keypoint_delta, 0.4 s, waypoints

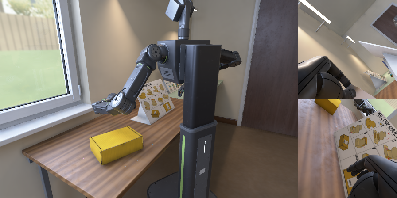R 298 395 1387, 0 100 0, -96 0 -29, 80, tips 13 -7 104, 17 86 105, 3 86 105, -11 86 102, -24 85 87. L -223 373 1201, 39 52 76, -24 85 -46, 0, tips 13 -33 104, 14 -43 105, 5 -37 56, -9 -35 50, -18 -34 45. Base. Camera 552, 0 29 96, 100 1 0

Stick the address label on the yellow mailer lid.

R501500499495499499503500502t500501500i500500500m499500500r500499500l500500501 L503497448503505493506498497t501495499i500505498m500500501r500500500l500500500 B500500500
